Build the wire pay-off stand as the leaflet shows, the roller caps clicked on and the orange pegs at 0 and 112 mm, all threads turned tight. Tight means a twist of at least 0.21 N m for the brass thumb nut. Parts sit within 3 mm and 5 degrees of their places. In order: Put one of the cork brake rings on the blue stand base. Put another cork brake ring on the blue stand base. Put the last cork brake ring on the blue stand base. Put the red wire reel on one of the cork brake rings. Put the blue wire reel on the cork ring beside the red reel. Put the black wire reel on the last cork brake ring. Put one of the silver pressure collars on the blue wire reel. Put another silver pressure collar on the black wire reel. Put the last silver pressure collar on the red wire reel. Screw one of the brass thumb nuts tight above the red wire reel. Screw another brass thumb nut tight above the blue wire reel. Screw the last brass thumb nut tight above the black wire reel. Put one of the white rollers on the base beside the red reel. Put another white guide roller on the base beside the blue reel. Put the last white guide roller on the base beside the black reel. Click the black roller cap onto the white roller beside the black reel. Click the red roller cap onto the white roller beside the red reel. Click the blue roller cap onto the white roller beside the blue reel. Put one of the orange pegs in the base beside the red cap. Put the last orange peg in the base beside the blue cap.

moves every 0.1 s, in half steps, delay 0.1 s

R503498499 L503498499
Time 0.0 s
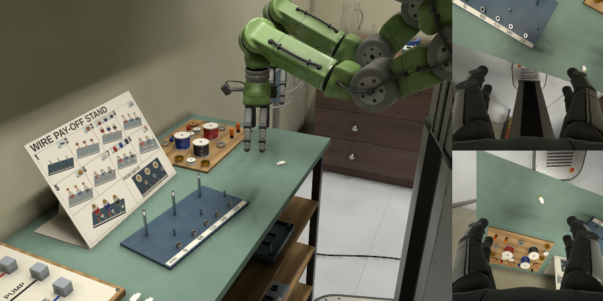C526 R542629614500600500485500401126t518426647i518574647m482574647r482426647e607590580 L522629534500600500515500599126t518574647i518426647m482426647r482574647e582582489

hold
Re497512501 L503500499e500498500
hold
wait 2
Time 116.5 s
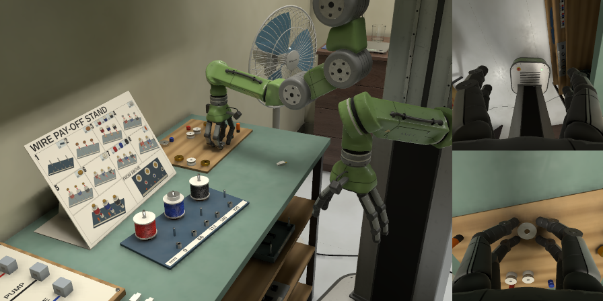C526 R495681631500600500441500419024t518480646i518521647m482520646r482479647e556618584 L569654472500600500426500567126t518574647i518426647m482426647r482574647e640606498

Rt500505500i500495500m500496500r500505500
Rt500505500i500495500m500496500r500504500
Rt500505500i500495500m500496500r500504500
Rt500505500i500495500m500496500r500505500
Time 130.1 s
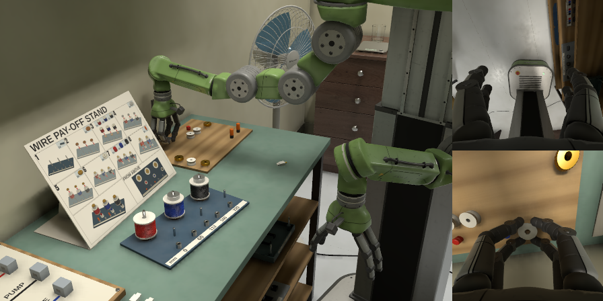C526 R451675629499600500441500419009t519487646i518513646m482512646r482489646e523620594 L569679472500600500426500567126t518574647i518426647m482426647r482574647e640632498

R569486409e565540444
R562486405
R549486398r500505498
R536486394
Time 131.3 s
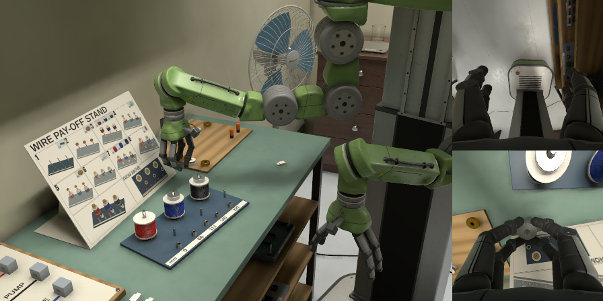C526 R464667565500600501441501419010t520487646i518513646m482511646r482489646e539621567 L569679472500600500426500567126t518574647i518426647m482426647r482574647e640632498

R476482391
R476482391e463482454
R478484391
R478484391
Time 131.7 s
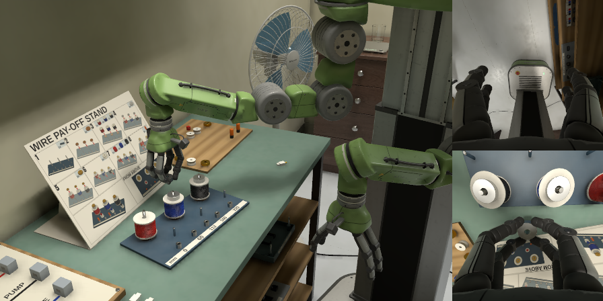C526 R457663538500600501441501419010t520487646i518513646m482511646r482489646e529616555 L569679472500600500426500567126t518574647i518426647m482426647r482574647e640632498

R478482391t498506498i501490496m501495498r501506498
R477482393
R479482400i501490496m501495498r501506498
R481486413i501490496m501495498r501506497
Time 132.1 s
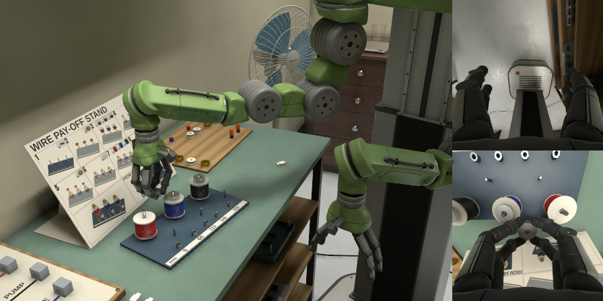C526 R452660515501600501441501419010t519487646i518513646m482511646r482489646e521608543 L569679472500600500426500567126t518574647i518426647m482426647r482574647e640632498

R485488438i501490496m501495498r501506497
R492492461i501490496m501495498r501506497
R498494482i501490496m501495498r501506498
Ri501490496m501495498r501506498
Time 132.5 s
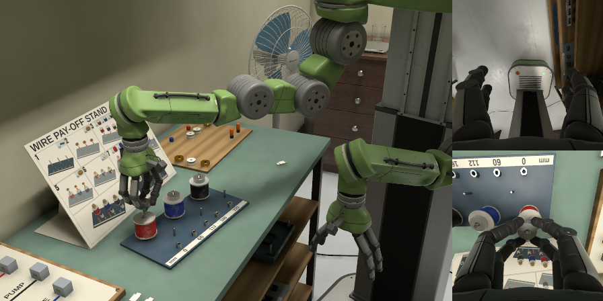C526 R449658503501600501441501419010t519487646i518513646m482511646r482489645e517604537 L569679472500600500426500567126t518574647i518426647m482426647r482574647e640632498

Ri501490496m501495498r501506498
Ri501490496m502495498r502506498
Ri502490496m502495498r502506498
Ri502490496m502495498r502506497
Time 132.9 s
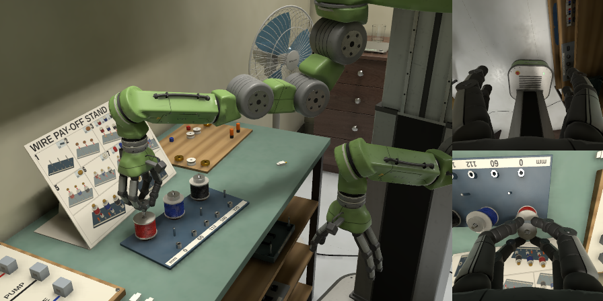C526 R449658502500600500441500419010t519487646i518513646m482511646r482489646e517604537 L569679472500600500426500567126t518574647i518426647m482426647r482574647e640632498

Ri502490496m502495498r502506497
Ri502490496m502495498r502506498
Ri502490496m502495498r502506498
Ri502490496m502495498r502506498
Ri502490496m502495498r502506498
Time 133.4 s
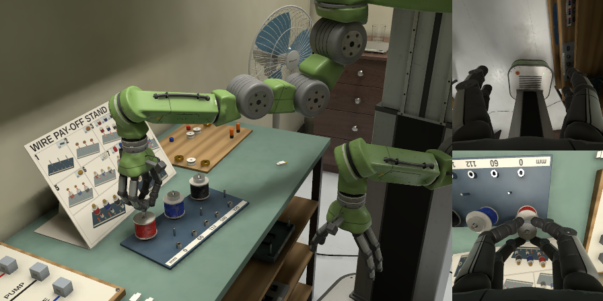C526 R449658502500600500441500419010t519487646i518513646m482511646r482489646e517604537 L569679472500600500426500567126t518574647i518426647m482426647r482574647e640632498

Ri502490496m502495498r502506498
Ri502490496m502495498r502506498
Ri502490496m502495498r502506498
Ri502490496m502495498r502506498
Ri502490496m502495498r502506498
Ri502490496m502495498r502506498
Ri502490496m502495498r502506498
R504500501i502490496m502495499r502506498
R503504503i502490496m502495499r502506498
R503508503i502490496m502495498r502506498
R504512501i502490496m502495498r502506498
